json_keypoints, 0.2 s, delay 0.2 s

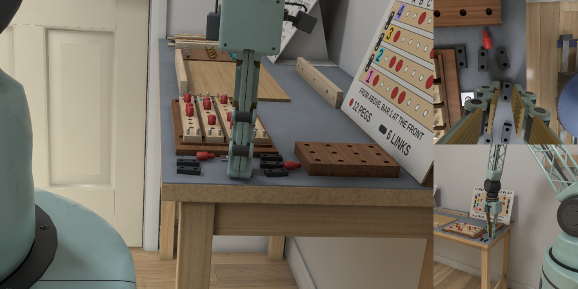R 550 -286 27, 0 0 -100, -98 18 0, 21. Camera -285 -147 327, 94 -12 -32, -10 -99 6
{"arm": {"points": [550.8, -286.7, 146.9, 570.5, -290.0, 26.8, 530.4, -282.6, 27.0]}}

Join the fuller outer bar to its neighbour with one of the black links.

{"arm": {"points": [549.8, -286.5, 146.1, 559.5, -288.2, 26.1, 539.9, -284.5, 26.1]}}
